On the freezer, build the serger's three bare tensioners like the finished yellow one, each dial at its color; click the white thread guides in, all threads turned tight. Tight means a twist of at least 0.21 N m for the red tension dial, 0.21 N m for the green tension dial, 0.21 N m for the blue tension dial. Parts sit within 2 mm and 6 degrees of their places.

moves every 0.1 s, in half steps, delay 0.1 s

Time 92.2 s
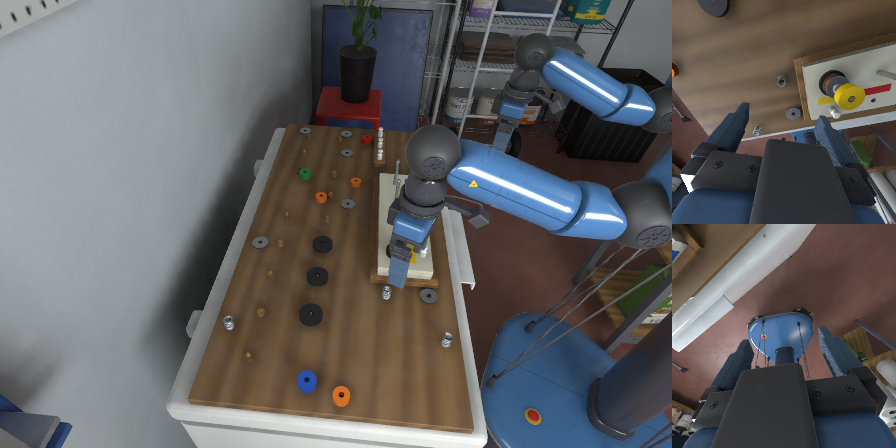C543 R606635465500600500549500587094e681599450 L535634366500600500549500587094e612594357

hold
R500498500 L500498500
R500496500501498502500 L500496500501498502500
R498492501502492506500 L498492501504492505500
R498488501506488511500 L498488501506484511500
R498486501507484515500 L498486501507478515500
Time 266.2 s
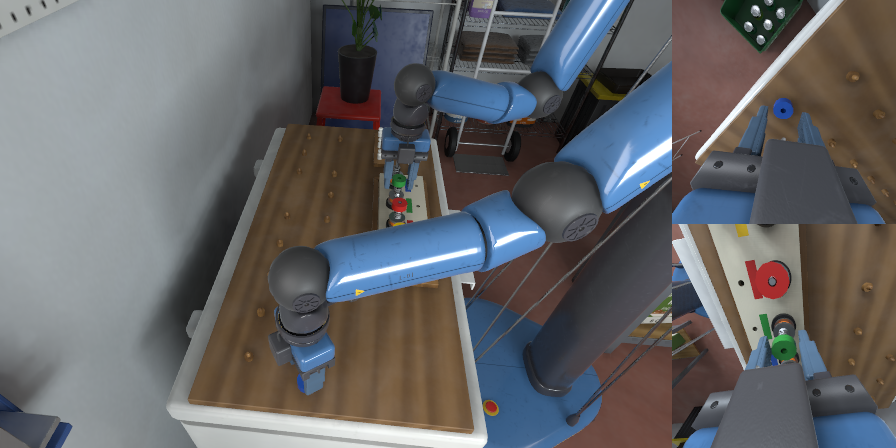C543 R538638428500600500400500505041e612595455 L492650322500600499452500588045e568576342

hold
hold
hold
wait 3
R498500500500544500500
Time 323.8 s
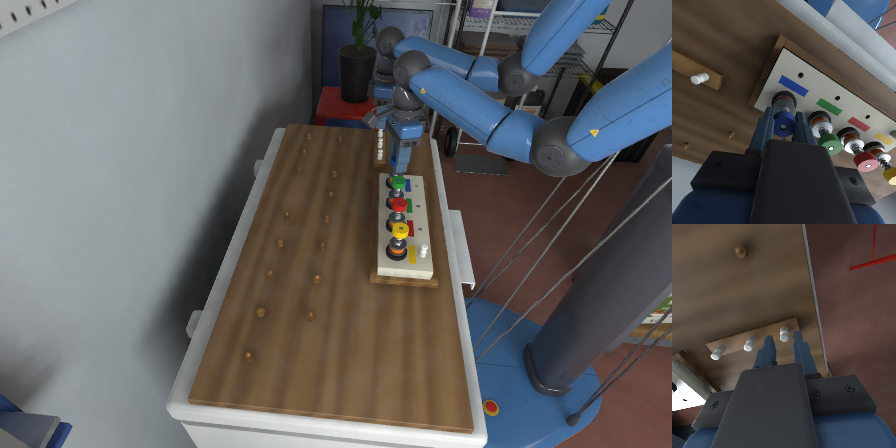C543 R537648513500600500521500598027e608593477 L540638447500600500515500401029e595586389

L498500498500596500512
L498500498500560500500
hold
hold
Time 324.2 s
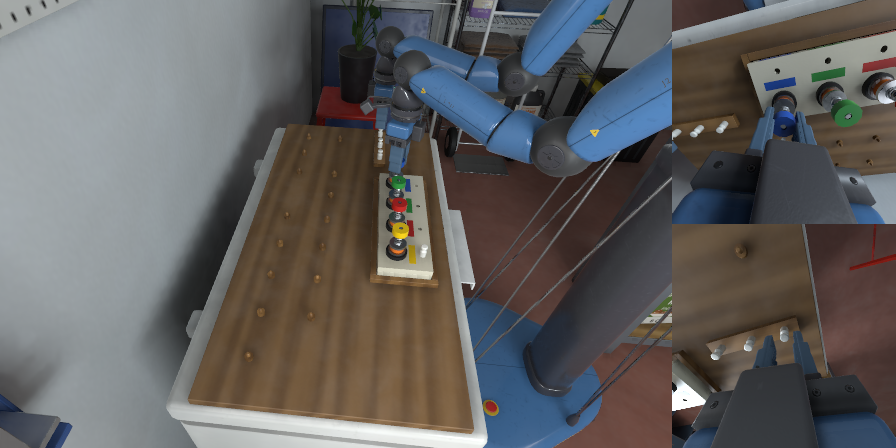C543 R537648513500600500521500598027e608593477 L540638447500600500452500412029e595586389

L500500500500500500500
hold
L500498502500492500500
L500498500500456500500
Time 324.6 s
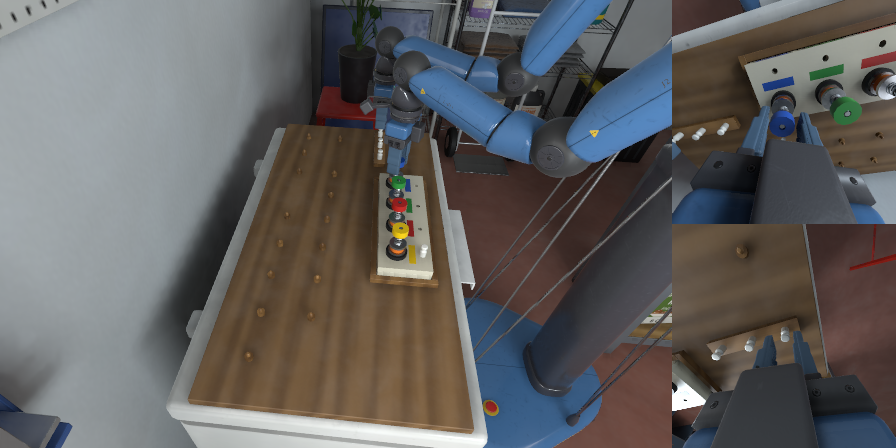C543 R536648513500600500521500598027e608593477 L540639447500600500451500413041e595586389

L500500500500418500500
L502500500500400502500
L500500500500396502500
L500500500500396500500
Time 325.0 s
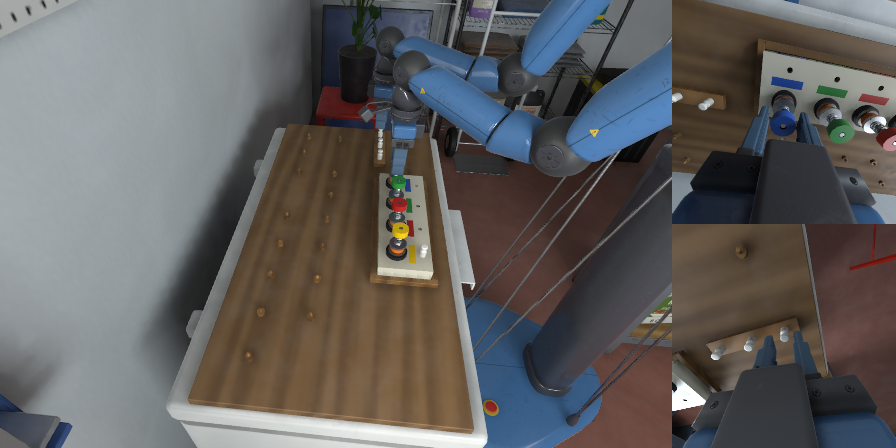C543 R536648513500600500521500598027e608593477 L540638447500600500501500400041e595586389

L500500500500396500500
L500498500500398500500
L500498500500398500500
L500500500500396500500
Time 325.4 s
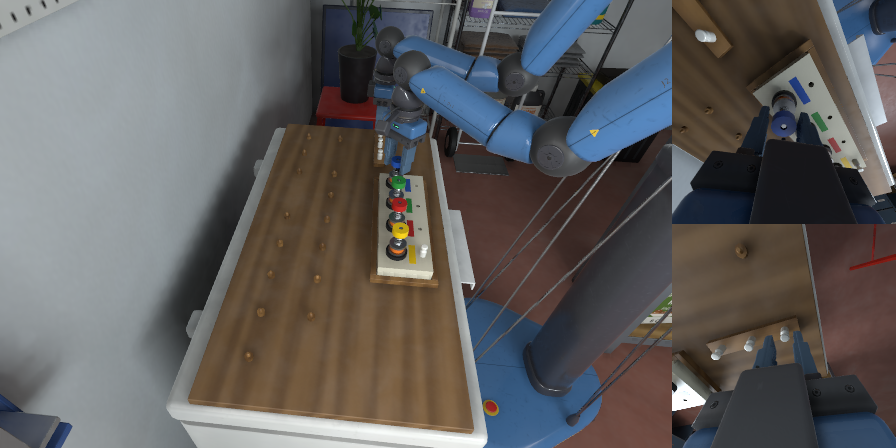C543 R536648513500600500521500598027e608593477 L540638447500600500577500437041e594586389

L502500498500396500500
L502500498500396500500
L500500500500396500500
L500500500500396502500
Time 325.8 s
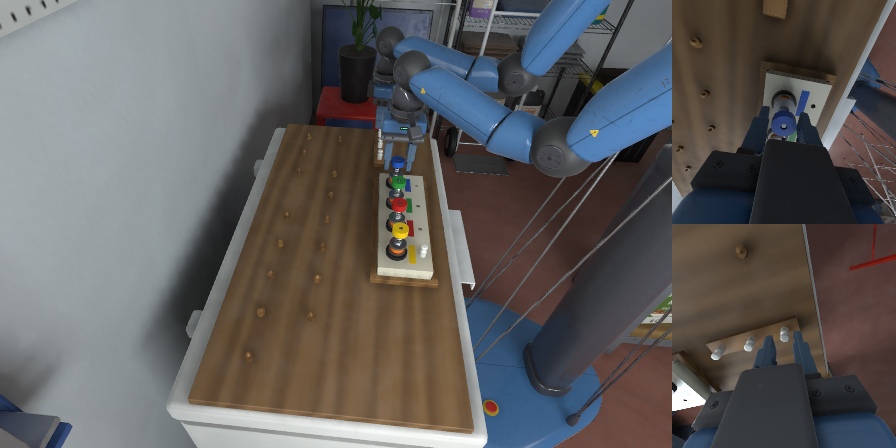C543 R536648513500600500521500598027e608593477 L540639447500600500600500501041e595586389

L500498500500398502500
L500498500500398500500
L500500500500396500500
L500500500500396500500
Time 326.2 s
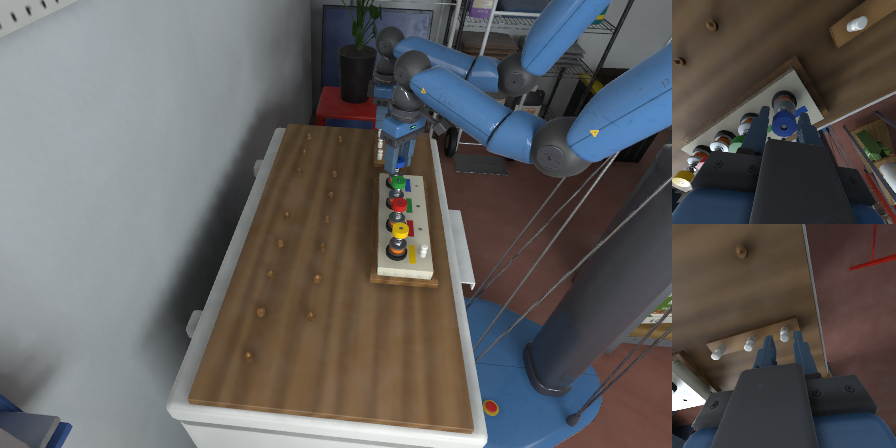C543 R536648513500600500521500598027e608593477 L540638447500600500571501571041e595586389

L500500500500396500500
L500498500502396500500
L502498500502396500500
L502500500500398500500
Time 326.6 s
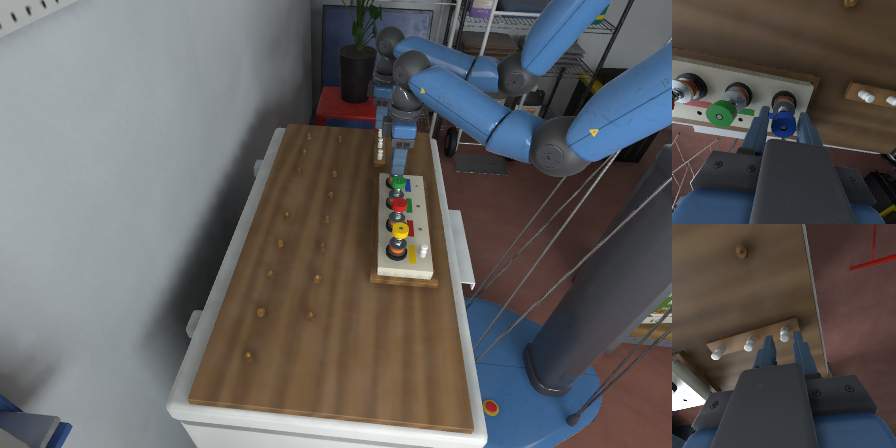C543 R536648513500600500521500598027e608593477 L540638447500600500489500599041e595586389

L500500500500398500500
L500500500500396500500
L500500500500396500500
L500500500500398500500
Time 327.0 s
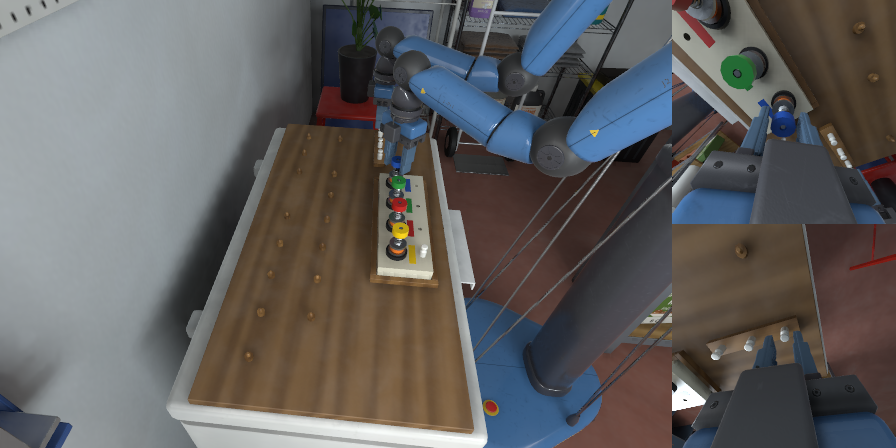C543 R536648513500600500521500598027e608593477 L540639447500600500422500563041e594586389

L500498500500398502500
L500498498500396502500
L502500498500402500500
L500500500500440500500
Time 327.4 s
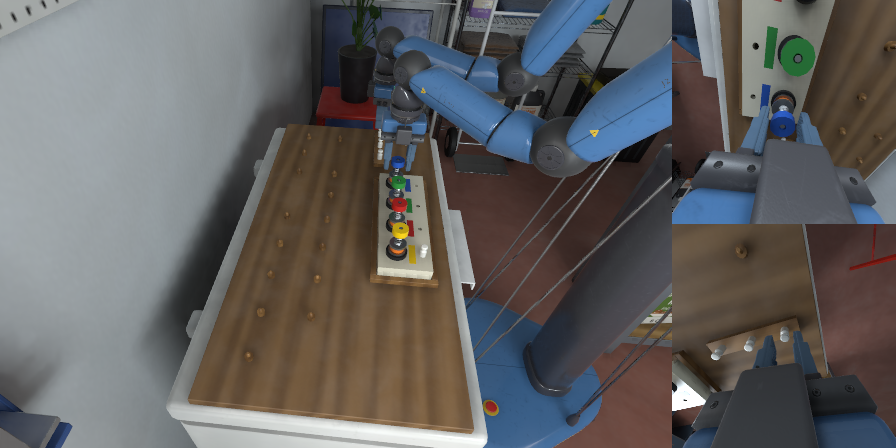C543 R536648513500600500521500598027e608593477 L540638447500600500400500499041e595586389

L500500500500480500500
hold
L500500500500500500480
hold
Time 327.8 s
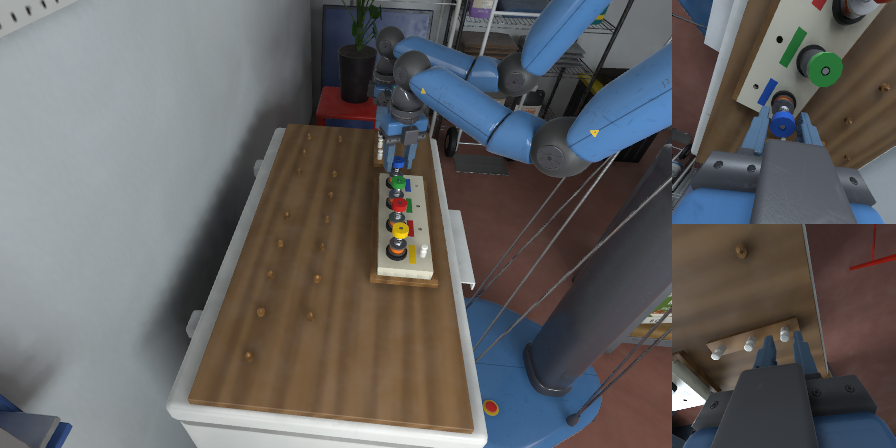C543 R536648513500600500521500598027e608593477 L540639447500600500404500473041e595586389

hold
hold
hold
hold
hold
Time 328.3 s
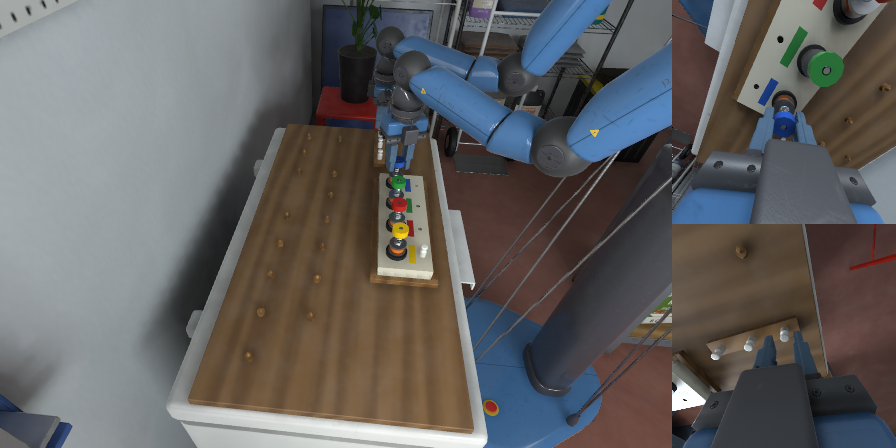C543 R537648513500600500521500598027e608593477 L540639447500600500404500473029e595586389

hold
L500498500500544500500
L500498500500588500500
L500498500500602500490
L500498498500602500500
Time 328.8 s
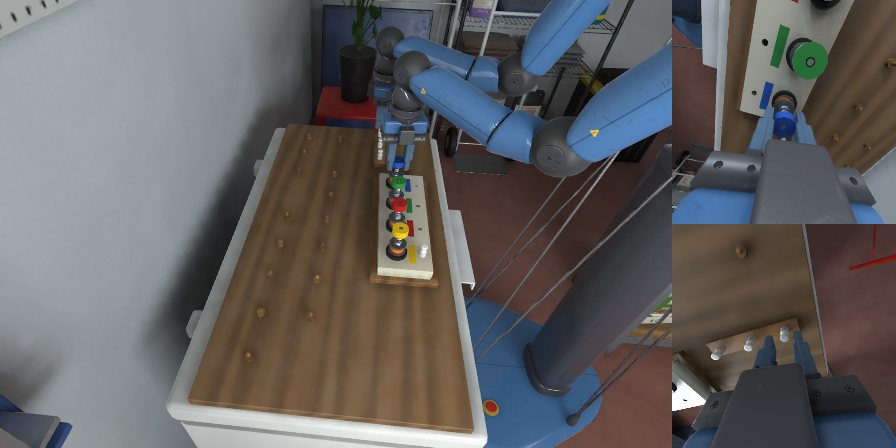C543 R536648513500600500521500598027e608593477 L540639447500600500401500515029e595586389

L500498498500604500500
L500498498500604500500
L500498500500604500500
L500498500500604500500
